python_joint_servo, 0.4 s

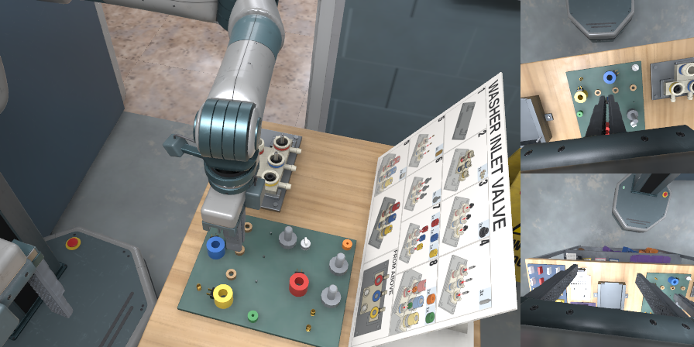R joints 101 56 -81 124 -74 101 -109, 475 -279 238, 0 0 -100, 0 100 0, 128. L joints 82 20 -82 98 -97 96 -96, 589 31 87, 0 0 -100, -11 99 0, 7. Torso joints 713. Camera 777 -346 776, -23 59 -78, 93 36 0
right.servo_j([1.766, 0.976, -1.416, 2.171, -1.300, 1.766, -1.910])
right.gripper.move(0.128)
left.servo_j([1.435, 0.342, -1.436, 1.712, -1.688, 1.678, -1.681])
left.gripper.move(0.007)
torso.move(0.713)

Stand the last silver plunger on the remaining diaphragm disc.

right.servo_j([1.765, 0.976, -1.416, 2.171, -1.300, 1.766, -1.912])
left.servo_j([1.440, 0.585, -1.408, 1.840, -1.652, 1.690, -1.794])
left.gripper.move(0.004)
